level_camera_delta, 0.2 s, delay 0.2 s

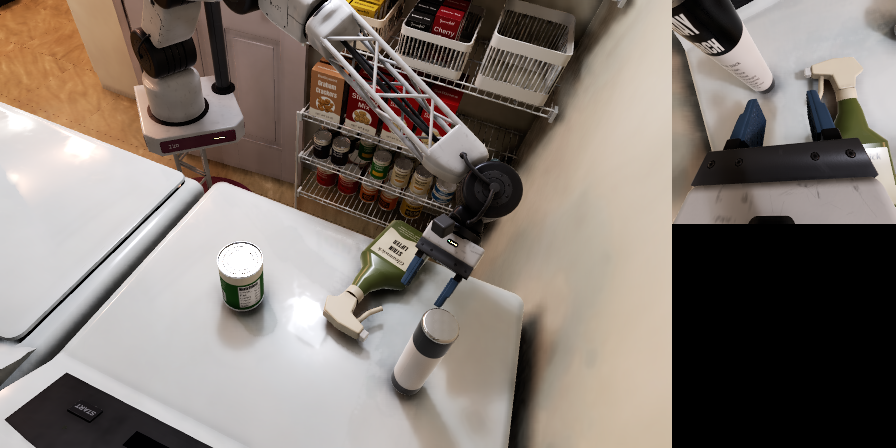R 202 586 344, -49 59 -64, -79 2 62, 52. Camera 1661, 7 78 62, 100 -9 0

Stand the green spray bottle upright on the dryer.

R465509517528500478500
